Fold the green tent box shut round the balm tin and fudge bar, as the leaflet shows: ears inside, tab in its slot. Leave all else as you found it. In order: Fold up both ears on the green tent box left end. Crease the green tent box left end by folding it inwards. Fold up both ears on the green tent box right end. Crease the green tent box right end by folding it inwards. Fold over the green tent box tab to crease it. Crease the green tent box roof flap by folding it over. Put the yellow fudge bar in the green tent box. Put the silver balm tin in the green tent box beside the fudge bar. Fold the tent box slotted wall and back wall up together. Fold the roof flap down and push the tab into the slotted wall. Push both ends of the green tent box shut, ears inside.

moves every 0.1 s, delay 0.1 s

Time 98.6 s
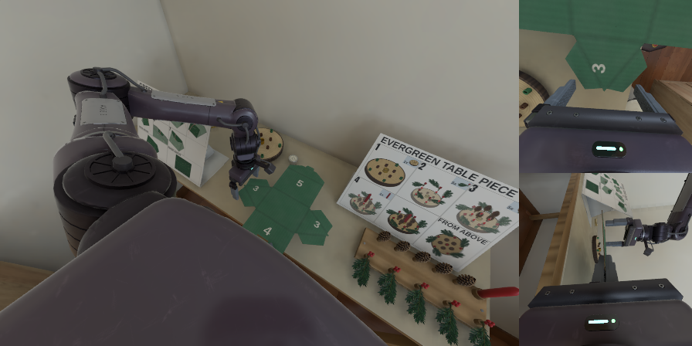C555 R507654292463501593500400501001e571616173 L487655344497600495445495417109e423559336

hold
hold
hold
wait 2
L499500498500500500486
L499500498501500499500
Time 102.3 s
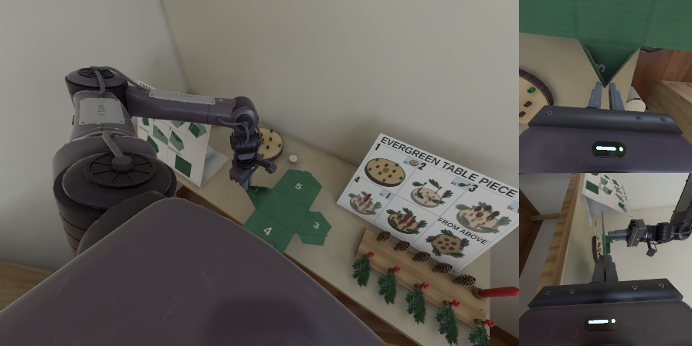C555 R507654292463501593500400501001e571616173 L488652343498600497445496417012e422558335

R500499498501499500500 L493498504500500500505
L485498509
L484503509
L487510506
R500500499 L494515501
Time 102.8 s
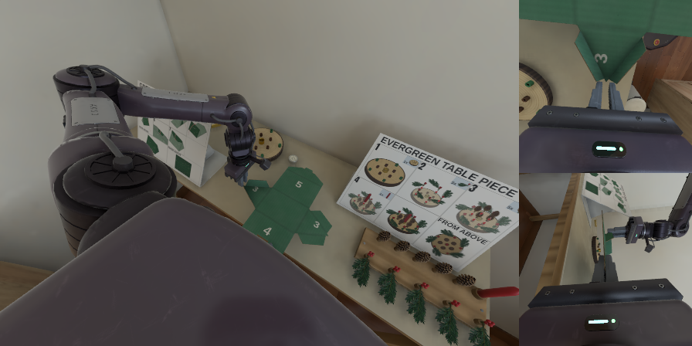C555 R507653292463500593500400500001e571616173 L484652347498600496445496417013e419556334

L502515497
L506506495
L506496494
L506489495
L505486496
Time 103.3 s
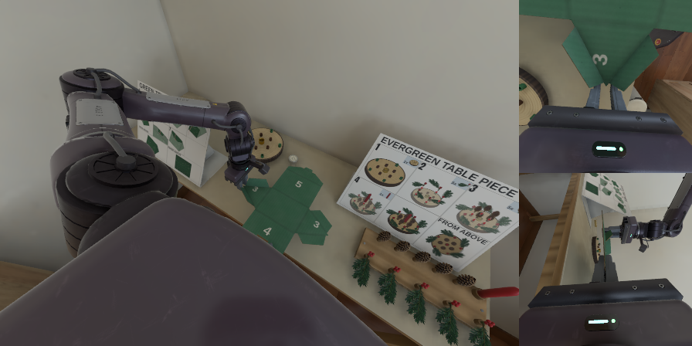C555 R507654292463500593500400500001e571616173 L484657346498600496445496417017e420558334

L506484495
L508482494
L510481492
L513481490e506497505
L515481489
